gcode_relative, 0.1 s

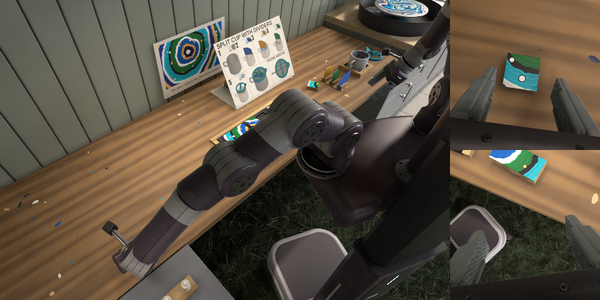R 403 -291 148, 26 43 -87, 84 -54 -1, 94. L 74 733 69, 52 23 -82, 39 -92 -1, 68. Base. Camera -324 579 844, 64 -20 -74, -31 -95 -1

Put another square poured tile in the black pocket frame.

G4 P0
